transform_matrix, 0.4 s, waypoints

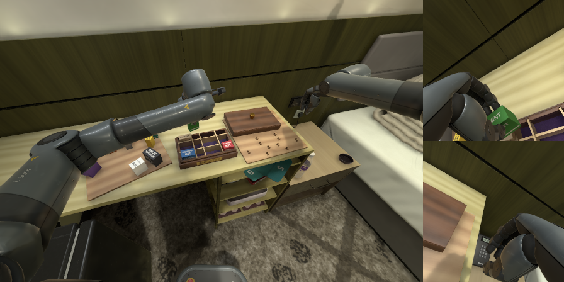R 730 -419 141, -1 1 -100, 100 0 -1, 13, tips 17 32 124, 25 62 125, 6 62 124, -13 40 66. L 641 90 154, -1 1 -100, -87 -50 0, 21, tips 16 -26 123, 25 -64 124, 6 -63 125, -13 -42 57. Base. Camera 130 1 560, 69 1 -73, 2 -100 0
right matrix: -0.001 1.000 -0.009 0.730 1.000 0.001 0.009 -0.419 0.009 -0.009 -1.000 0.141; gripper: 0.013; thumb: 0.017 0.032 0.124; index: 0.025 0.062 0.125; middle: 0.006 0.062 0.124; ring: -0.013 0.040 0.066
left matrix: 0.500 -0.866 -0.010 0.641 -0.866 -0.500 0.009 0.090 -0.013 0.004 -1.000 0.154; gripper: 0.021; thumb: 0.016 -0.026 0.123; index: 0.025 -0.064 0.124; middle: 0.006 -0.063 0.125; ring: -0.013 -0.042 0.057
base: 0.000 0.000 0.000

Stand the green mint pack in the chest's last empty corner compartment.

right matrix: -0.001 1.000 -0.009 0.729 1.000 0.001 0.009 -0.419 0.010 -0.009 -1.000 0.141; ring: -0.013 0.040 0.067
left matrix: 0.291 -0.957 -0.012 0.677 -0.957 -0.291 -0.001 -0.023 -0.003 0.011 -1.000 0.140; gripper: 0.007; thumb: 0.017 -0.033 0.121; index: 0.025 -0.061 0.124; middle: 0.006 -0.060 0.123; ring: -0.013 -0.041 0.057
